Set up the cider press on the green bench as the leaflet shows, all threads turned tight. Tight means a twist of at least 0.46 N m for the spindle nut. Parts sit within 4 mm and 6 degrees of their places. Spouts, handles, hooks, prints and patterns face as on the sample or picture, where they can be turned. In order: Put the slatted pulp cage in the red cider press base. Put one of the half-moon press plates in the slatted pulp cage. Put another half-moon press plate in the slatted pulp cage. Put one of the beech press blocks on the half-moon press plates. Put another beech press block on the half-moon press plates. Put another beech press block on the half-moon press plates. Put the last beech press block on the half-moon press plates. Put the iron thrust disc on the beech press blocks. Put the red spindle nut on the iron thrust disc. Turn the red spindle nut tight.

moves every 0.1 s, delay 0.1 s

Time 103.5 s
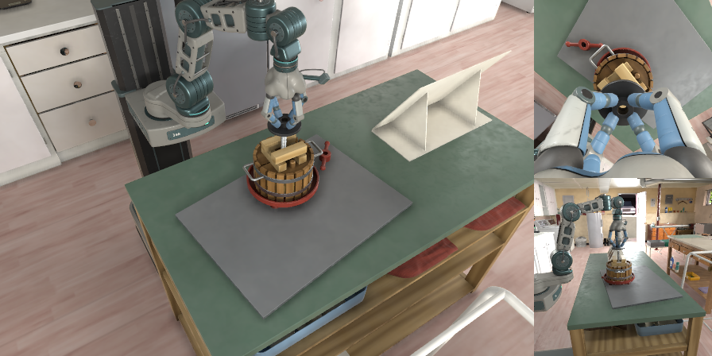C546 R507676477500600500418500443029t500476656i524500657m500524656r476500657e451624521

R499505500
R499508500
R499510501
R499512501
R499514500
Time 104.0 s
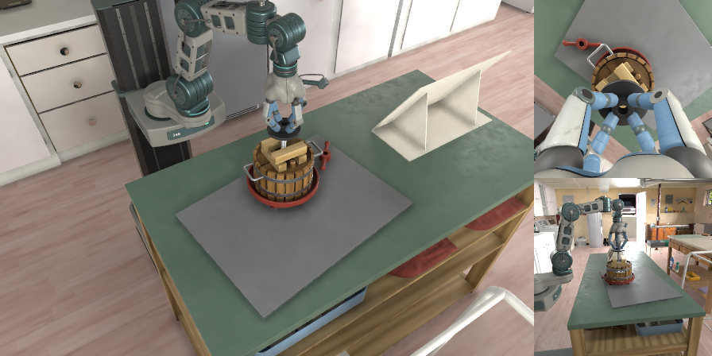C546 R507680478500600500418500443029t500476656i524500657m500524656r476500657e451623522

R500515499
R500515500
R500513501
R499511501
R499509500
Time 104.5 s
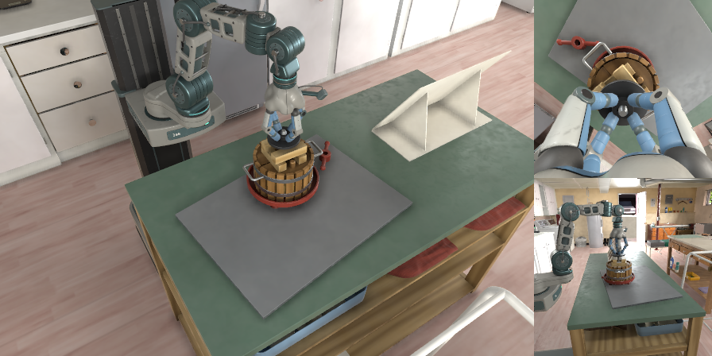C546 R507689478500600500418500443029t500476656i524500657m500524656r476500657e450623522

R500507500
R500505500
R500503500t500524487
hold
hold
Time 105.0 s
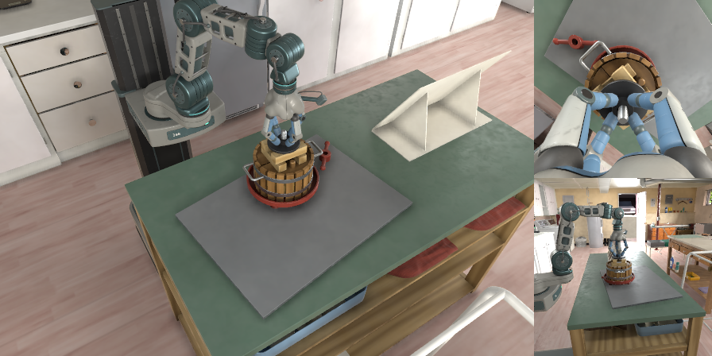C546 R507692478500600500418500443029t500476656i524500657m500524656r476500657e450623522

R500501500t500518491i469500481m500469481r532500481
Rt500506497i489500495m500489495r512500495
Rt500499500i501500500m500501500r499500500
Rt500497500i503500500m500503500r497500500
Rt500495500i505500500m500505500r495500500
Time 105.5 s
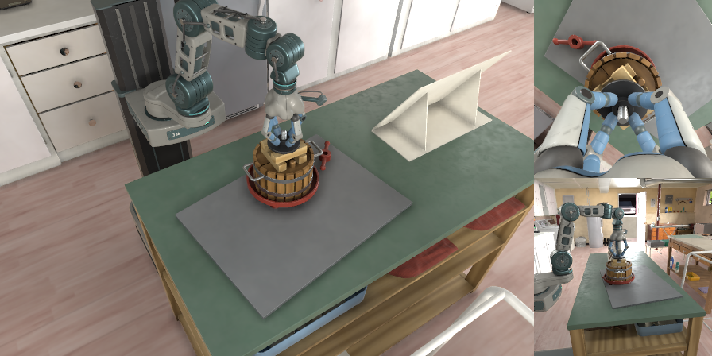C546 R507692478500600500418500443033t500474656i526500657m500525657r475500657e450623522

Rt500492501i508500500m500508500r491500500
Ri509500500m500509500r490500500
R499500500t500497501i508500501m500509501r490500501
Rt500499501i506500501m500507501r493500501
Ri501500500m500502500r498500500
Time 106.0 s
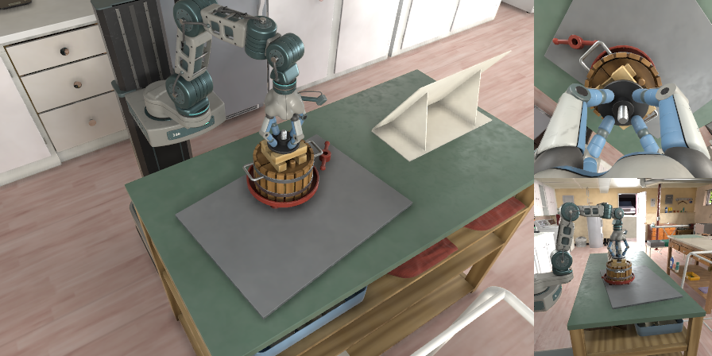C546 R507692478500600500418500443050t500466657i535500657m500535657r465500657e450623522

Rt500505498i490500497m500491497r510500497
Rt500510496i481500494m500481494r519500494
Rt500513495i479500492m500478492r522500492
Rt500495502i506500503m500505503r495500503
R500493500t500488503i513500504m500514504r487500504
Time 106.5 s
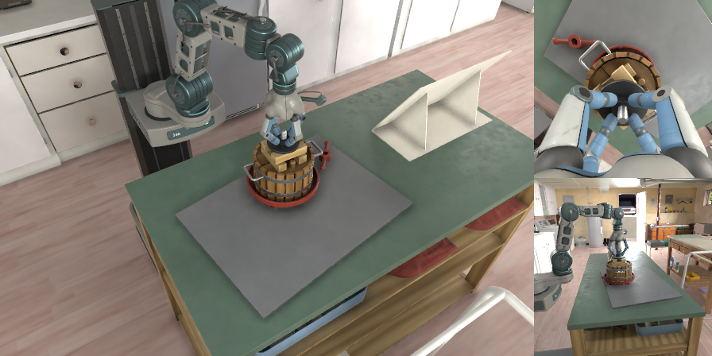C546 R507692478500600500418500443031t500474654i525500654m500524654r475500654e450623522

R500481500t500487503i515500504m500516504r485500504
R504473507500498500500t500494501i508500501m500509501r492500501
R509469519500495500500t500499500i502500500m500502500r498500500
R514475531500491501500t500502500m500498500r501500500
R517486537500486501500i498500500r502500500
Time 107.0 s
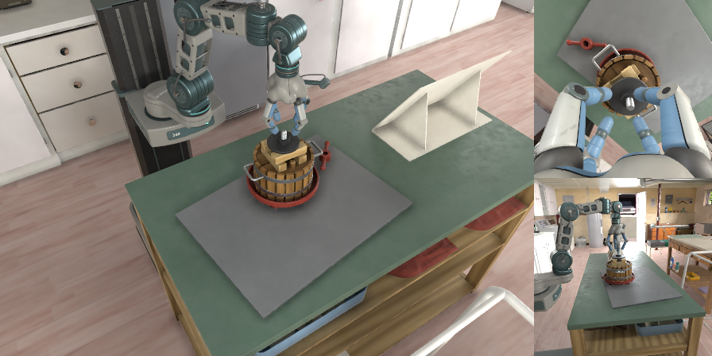C546 R509681483501600500421500439057t500462657i538500658m500538657r462500658e450623523

R518496539500482500500t500501500
R518500538500481500500
R517502538500481500500
R517505537500481500500
R516511536500481500500
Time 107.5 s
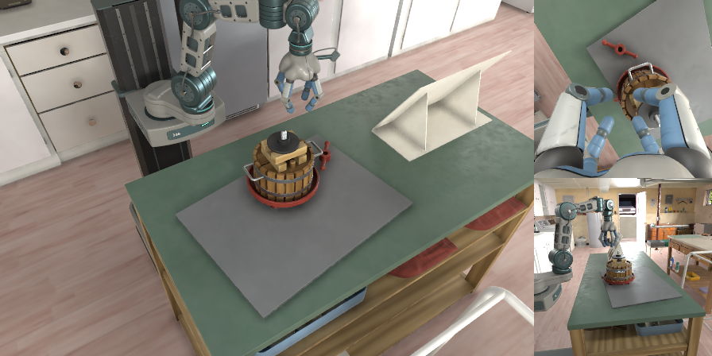C546 R519679503500600500445500417054t500464657i536500658m500536658r464500658e453622531

R515517533500481500500
R514524530500481500500
R512529526500481500500
R510533521500481500500
R508536516500481500500
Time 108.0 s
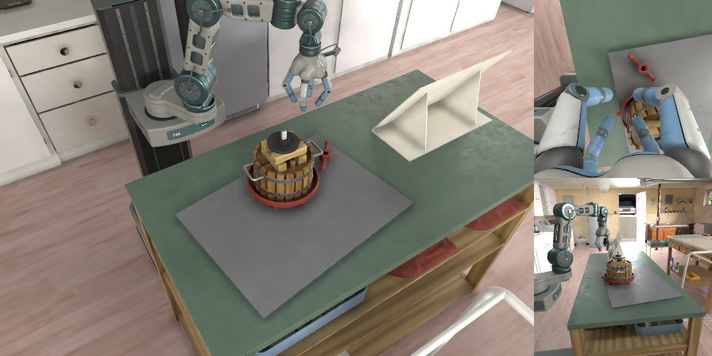C546 R526690519500600500477500403054t500464657i536500658m500536658r464500658e456622536

R506538513500481499500
R504539510501481499500
R503539507501482500500
R502539505500482500500
R501537504500483499500
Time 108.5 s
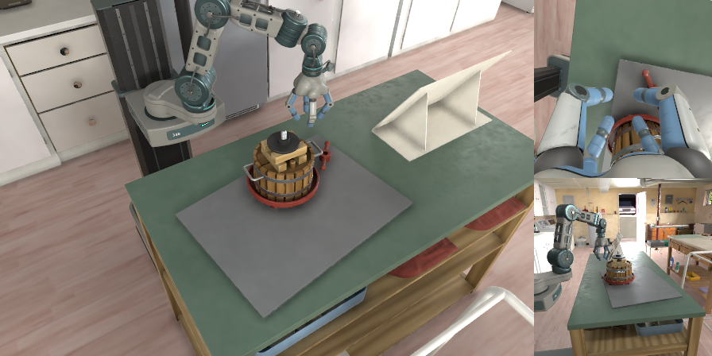C546 R529711524499600500511500401054t500464657i536500658m500536658r464500658e461624536

R501534503500486499500
R501529501500490500500
R500523501500494500500
R499516500
R499509499
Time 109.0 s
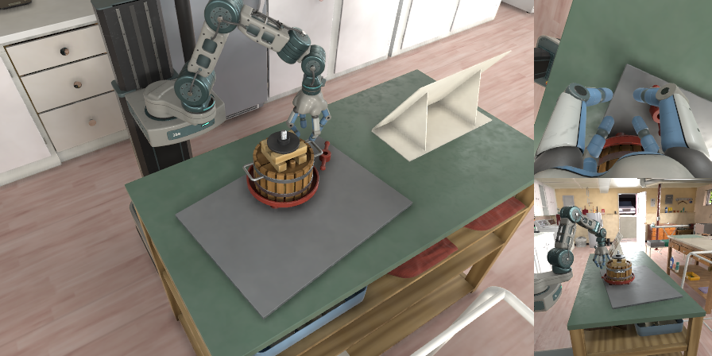C546 R529727526499600500530500405054t500464657i536500658m500536658r464500658e467627535

R500505500
R500502500
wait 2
Ri501500500m500514501r499500500
Rm500518502
Rm500518502
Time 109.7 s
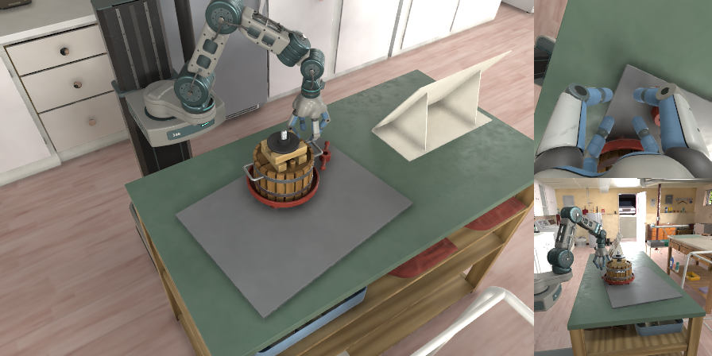C546 R529729525500600500530500405056t500464657i536500658m500538658r464500658e468627534

Rm500518501
Rm500517500
Rm500514500
Rm500511500
Rm500508500
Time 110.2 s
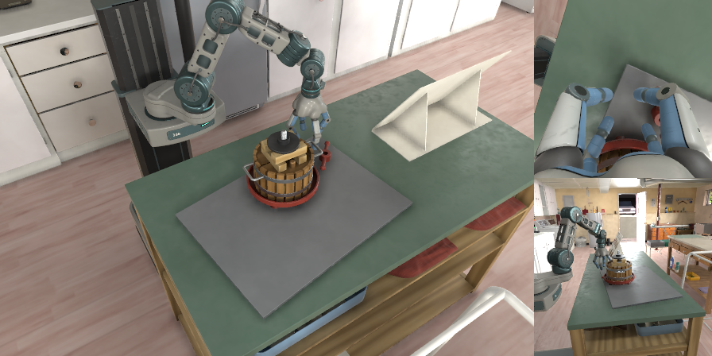C546 R529729525500600500530500405083t500464657i537500658m500565660r463500658e468627534

Rm500507500
Rm500507500
Rm500506500
Rm500506500
Rm500506500
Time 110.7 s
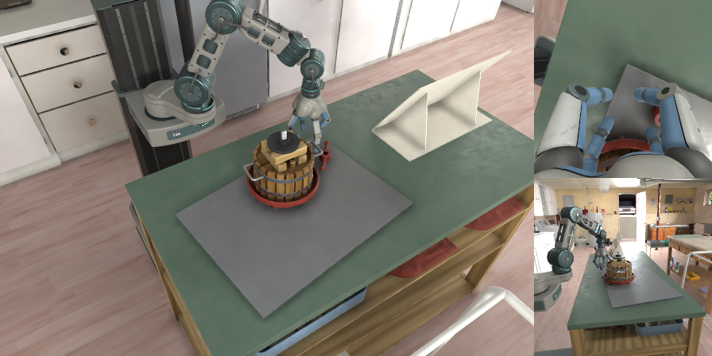C546 R529729525500600500530500405093t500464657i537500658m500576660r463500658e468627534

R500500500m500506500
R500502500m500506499
R500503500m500507499
R500504500m500507499
R500504500m500506499
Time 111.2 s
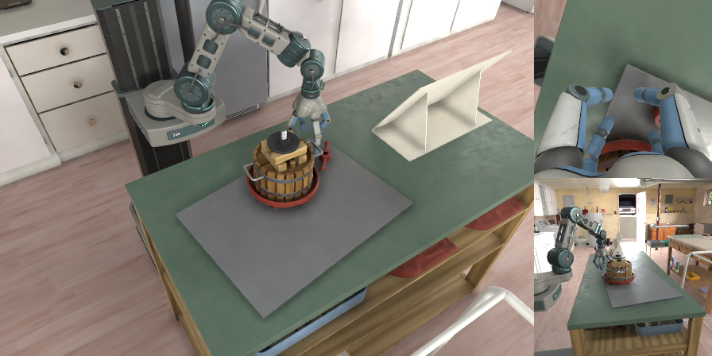C546 R529729525500600500530500405102t500464657i537500658m500585659r463500658e468627534

R500505501m500506499
R500506501m500504499
R500506500
R500507500
R500508500
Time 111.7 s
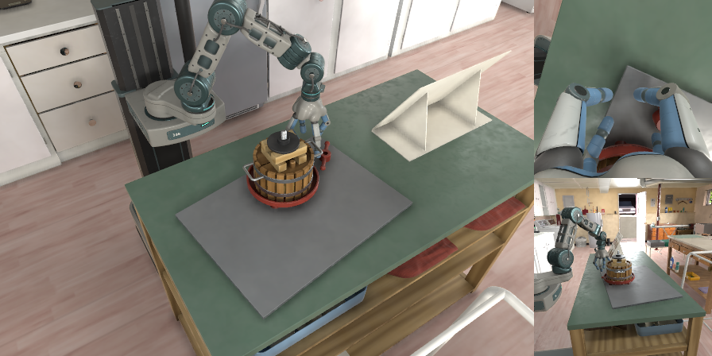C546 R530732526500600500530500405110t500464657i537500658m500593658r463500658e469628534

R500508500
R500508500
R502506501
R506503504
R511500507
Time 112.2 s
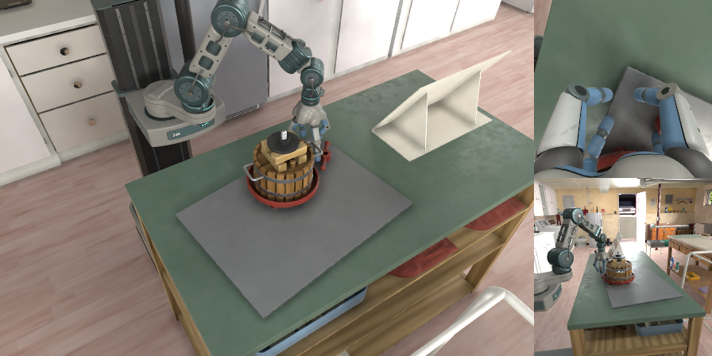C546 R530736526500600500530500405111t500464657i537500658m500593658r463500658e472629534

R514500509
R514500509m500500499
R511500507
R507498504m500499499
R502495502m500499500
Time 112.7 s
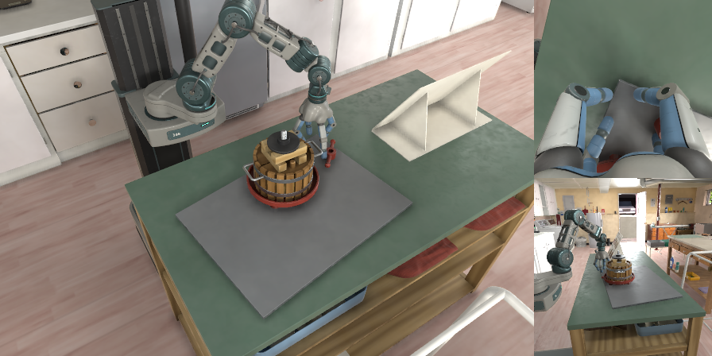C546 R536736529500600500529500404111t500464657i537500658m500594657r463500658e476631536

R500490500m500499501
R499486499m500499502
R499485499m500497503
R499486500m500501500
R500490500m500501499e495499497
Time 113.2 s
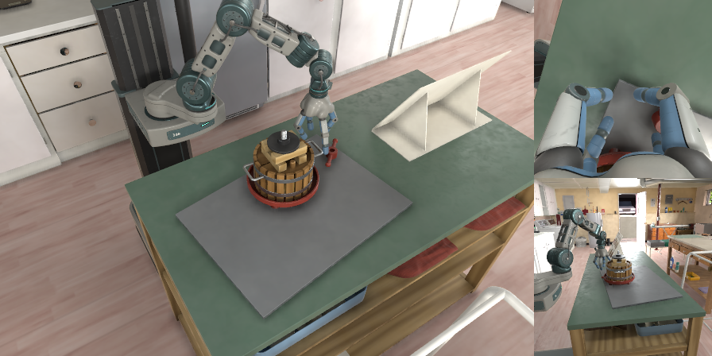C546 R536731530500600500530500405110t500464657i537500658m500592658r463500658e474630537

hold
hold
hold
hold
Rm500501498
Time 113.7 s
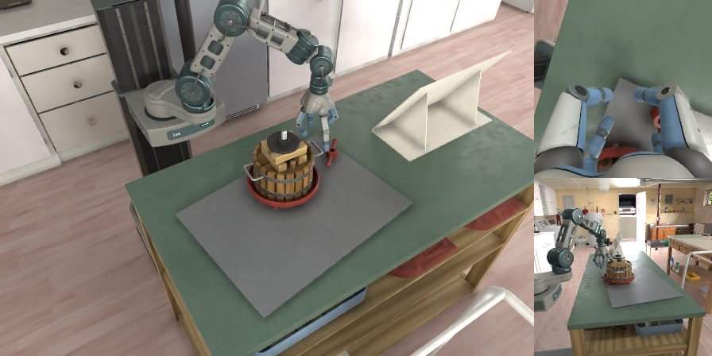C546 R536729530500600500530500405111t500464657i537500658m500593657r463500658e473630536

Rm500491503
Rm500482506
Rm500482505
Rm500482504
Rm500481503
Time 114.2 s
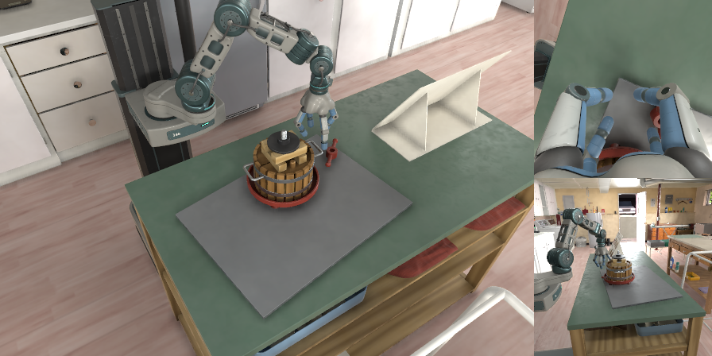C546 R536729530500600500530500405095t500464657i537500658m500578662r463500658e473630536

Rm500481502
Rm500484501
Rm500489500
Rm500491499
Rm500493499
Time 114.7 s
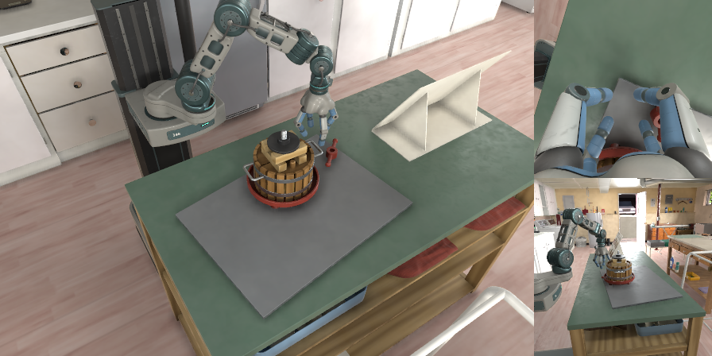C546 R536729530500600500530500405073t500464657i537500658m500555664r463500658e473630536

Rm500494499
Rm500494498
R502495497500498500500t500499500i501500500m500487494r499500500
R505486492500496500500
R512484482500493500500t500499500
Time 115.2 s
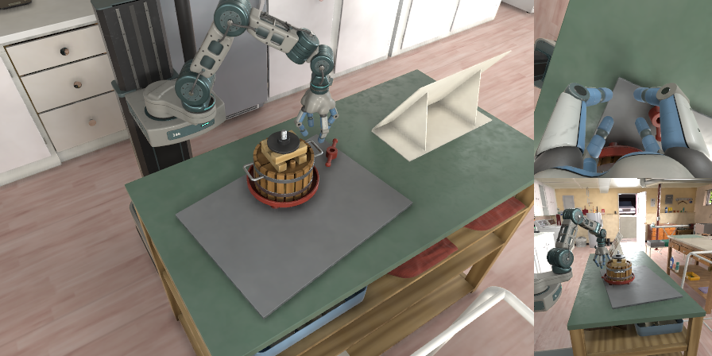C546 R537727529500600500532500405061t500463658i537500658m500543660r463500658e473630536

R521490471500489500500
R525498467500487500500
R523504469500488500500
R517506476500490500500
R511508484500493500500
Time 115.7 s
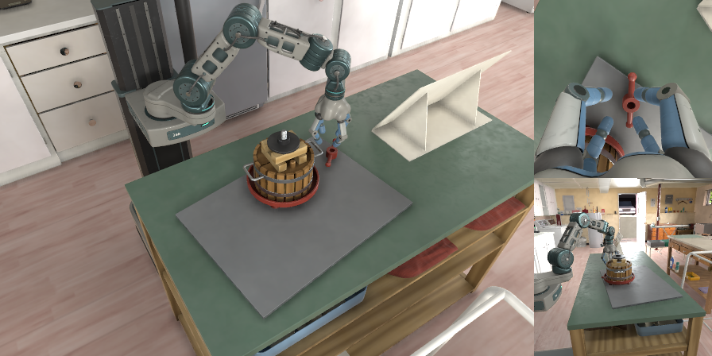C546 R547724515499600500550501413056t500463658i538500658m500537657r462500658e480635530

R507508491
R503506496499499499500
R501504499
hold
hold
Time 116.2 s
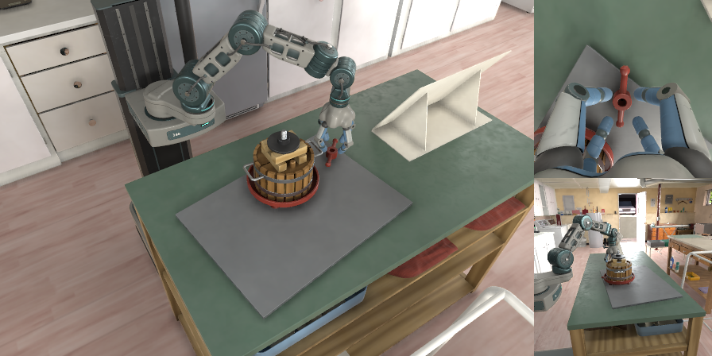C546 R550728511500600500554500416056t500463658i538500658m500537657r462500658e483639527

hold
R499504500500503500500
R498509500500506500500
R498513500500506500500
R499513500500504500500
R500513500500502500500
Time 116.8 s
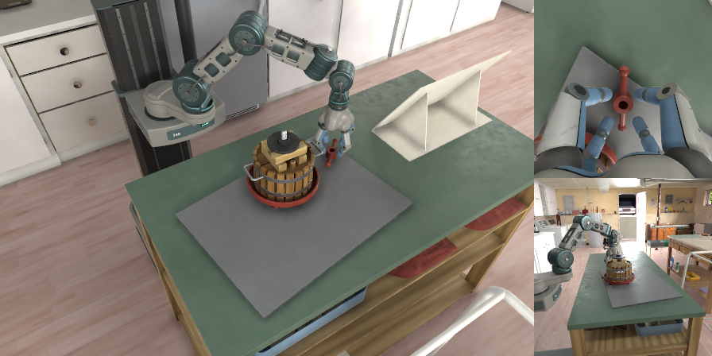C546 R549731511500600500548500412056t500463658i538500658m500537657r462500658e484640527

R500512500
R500510500
R500506500
hold
hold
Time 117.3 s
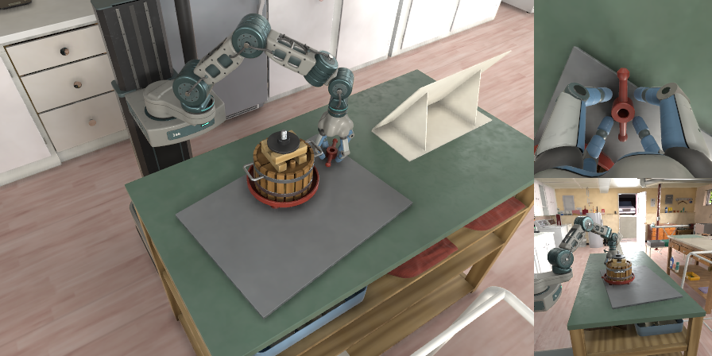C546 R549736511500600500547500412056t500463658i538500658m500537657r462500658e485642527

hold
Rt500505500i494500500m500495500r506500500
hold
Rt500505500i494500500m500495500
Rt500505500i494500500m500495500r506500500
Rt500505500i494500500m500495500r506500500
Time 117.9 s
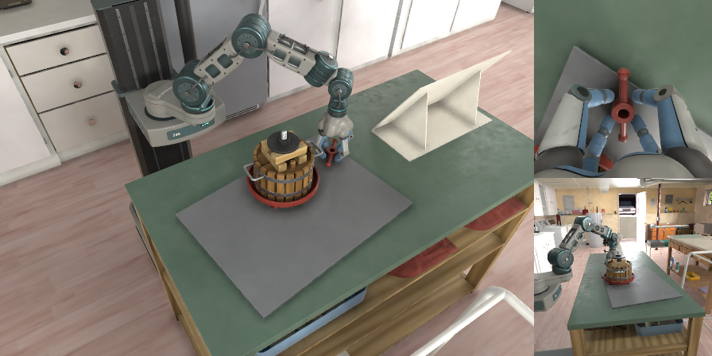C546 R549736511500600500547500412046t500468658i532500658m500533657r468500658e485642527

Rt500505500i494500500m500495500r506500500
Rt500505500i494500500m500495500r506500500
Rt500505500i494500500m500495500r506500500
Rt500505500i499500500m500499500r501500500
Rt500505497i490500495m500491496r510500495
Rt500516492i473500486m500474487r527500486
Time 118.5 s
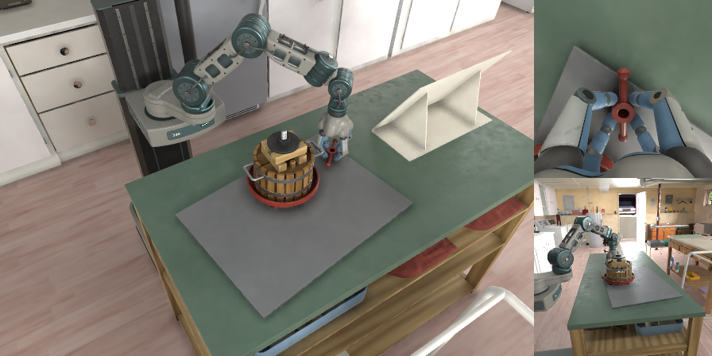C546 R549736511500600500547500412034t500475658i526500659m500527658r473500659e485642527

R500501499t500525485i460500474m500461475r540500474
R500493500t500527484i458500471m500459472r543500471
R499482500
R499467499r542500471
R497455497
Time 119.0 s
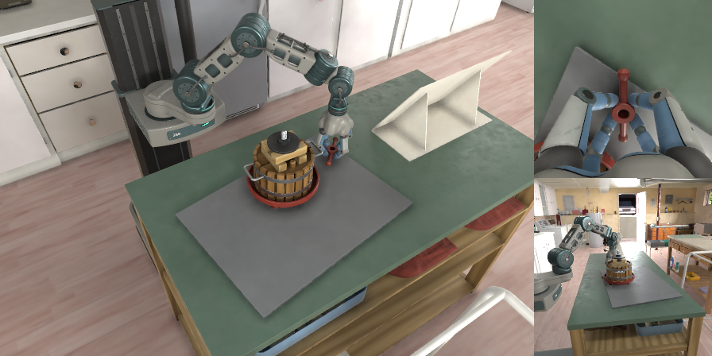C546 R549734511500600500547500412030t500477656i524500657m500525657r475500657e484641527

R494449495
R490448492
R486449489
R482451485
R479453483
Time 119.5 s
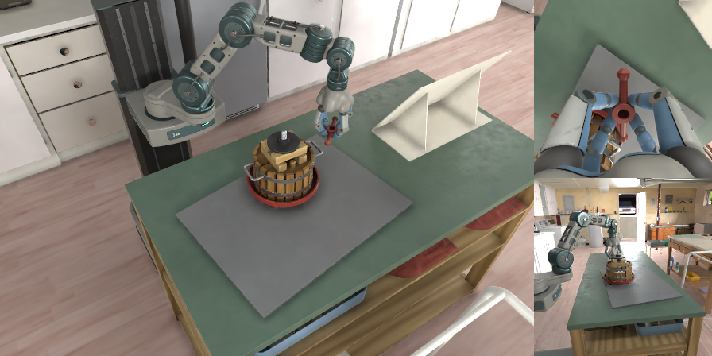C546 R545709508500600500547500412030t500477656i524500657m500525657r475500657e476633528

R475456480
R472460477
R469464474
R467467474
R465470473
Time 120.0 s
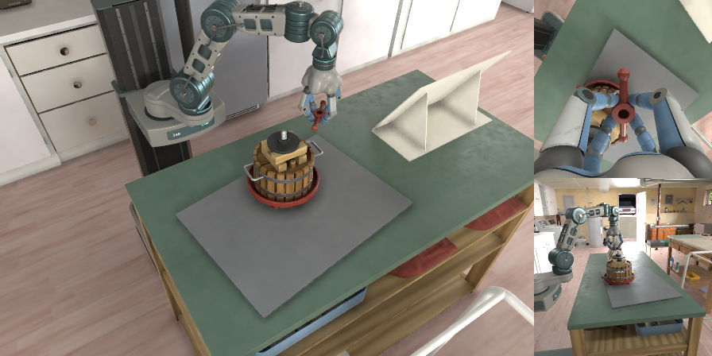C546 R532687497500600500547500412030t500477656i524500657m500525657r475500657e465628525

R464473472
R464476471
R466483472
R471493476
R478502483
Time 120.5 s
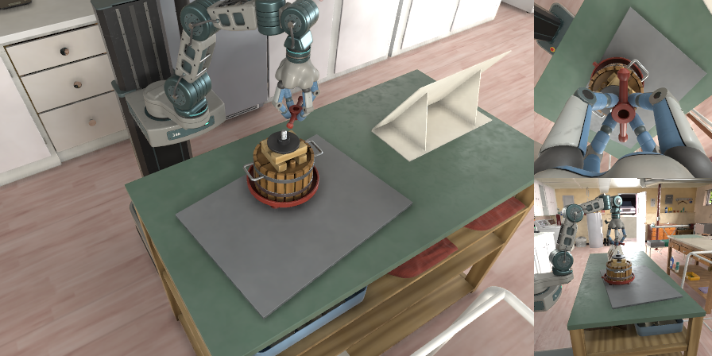C546 R514674483500600500547500412030t500477656i524500657m500525657r475500657e454625520

R488509490
R494510496
R498507499500500500500
R499503500
R500501500
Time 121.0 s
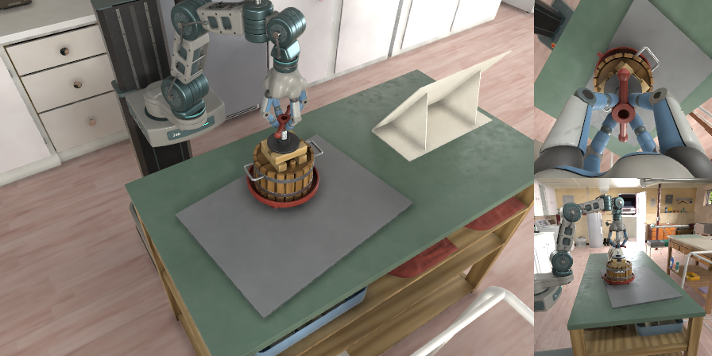C546 R507677478500600500547500412030t500477656i524500657m500525657r475500657e449624518

hold
hold
hold
R500502501
R500505501500499500500
R500507501
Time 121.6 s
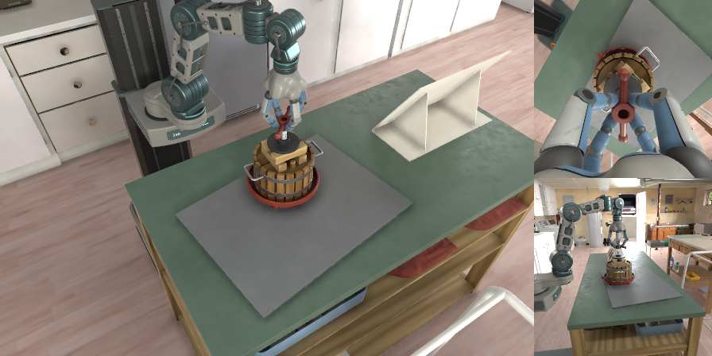C546 R507678478500600500547500412030t500477656i524500657m500525657r475500657e449624518

R500508500t500525486i458501471m500459472r542501471
R500508500
R499507500
R499505500i458501471r542501471
R500503501500502500500i458501471r542501471
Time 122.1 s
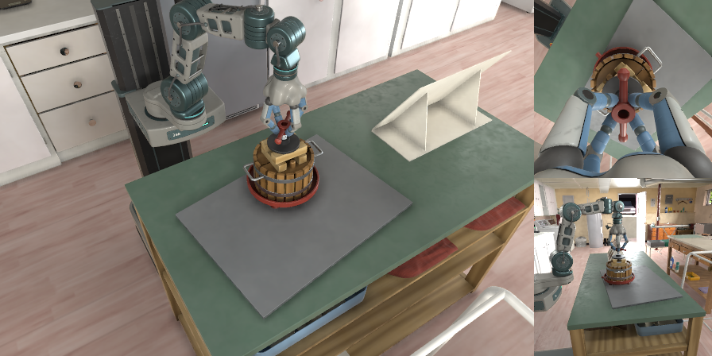C546 R507682478500600500548500412030t500477656i524500657m500525657r475500657e448624518

R500501500500511500500i458501471r542501471
R500501500500522500500i458501471r542501471
R500501500500536500500i458501471r542501471e501500501
R500501500500546500500i458501471r542501471
R500501499500551500500i458501471r542501471
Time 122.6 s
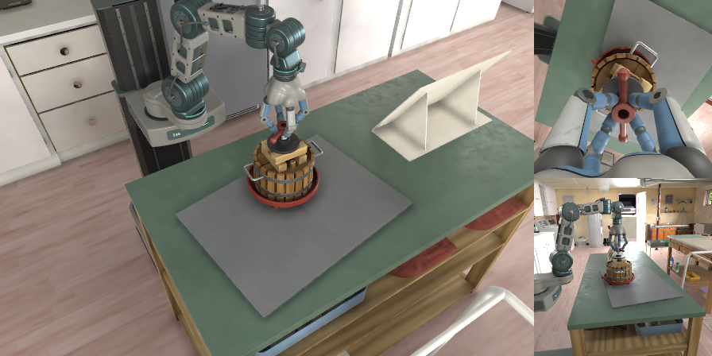C546 R507683478500600500519500402030t500477656i524500657m500525657r475500657e448623520

R500501500500553500500i458501471r542501471
R500501500501553500500i458501471r542501471
R499501500501553500500i458501470r542501470
R499501500500553500500i458501470r542501470
R499501500500551499500i458501470r542501470
